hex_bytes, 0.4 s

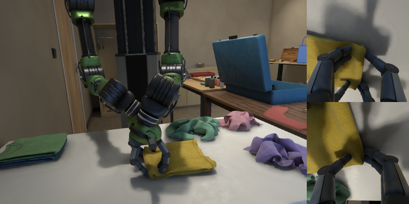R -39 328 638, 14 99 3, -99 14 8, 28, tips 0 -23 145, 12 22 147, -12 22 147. L -16 327 513, 14 99 3, -97 14 -18, 29, tips 0 24 145, 12 -22 147, -12 -23 146. Base. Camera 1149, -1 24 97, 100 4 0

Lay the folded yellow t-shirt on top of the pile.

7FB7B1812800800800E5E8008547FE8007AA80280079A8038067AC818800800800DED8007B58008008547FE80084B7FD800800800
